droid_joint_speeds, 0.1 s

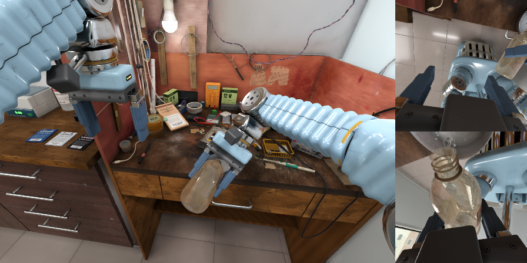R joints -58 19 -37 95 34 92 33, 344 32 62, -45 53 -72, -33 -85 -41, 63. L joints 64 -18 70 73 -3 115 3, 321 207 213, 0 0 -100, 0 -100 0, 94. Torso joints 247. Camera 59 12 408, 82 11 -57, 14 -99 0

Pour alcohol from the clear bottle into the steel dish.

[0.04, 0.03, 0.01, -0.03, 0.06, 0.08, 0.01, 0.38, 0.00, 0.00, 0.00, 0.00, 0.00, 0.00, 0.00, 0.00, 0.000]
